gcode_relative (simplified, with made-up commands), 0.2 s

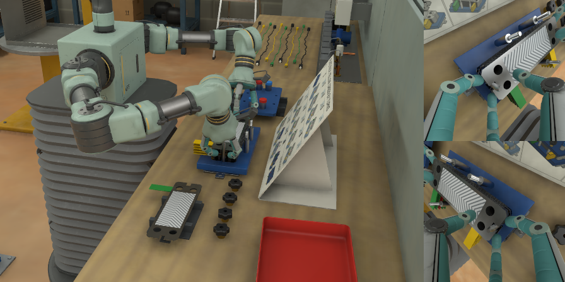R 461 -245 71, 1 52 -85, -1 -85 -52, 49, tips 0 -43 147, 21 18 147, -21 17 147. L 460 -25 70, 0 -52 -85, 1 -85 52, 49, tips 0 43 146, 21 -17 147, -21 -17 147. Base. Camera 684 -1395 692, -19 87 -46, 97 22 1

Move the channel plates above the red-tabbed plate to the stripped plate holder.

T1 G91 G1 X0.1 Y2.0 Z2.5 A0.0 B0.0 C0.0 S35.7
T2 G91 G1 X0.0 Y-1.3 Z2.7 A0.0 B0.0 C0.0 S35.4
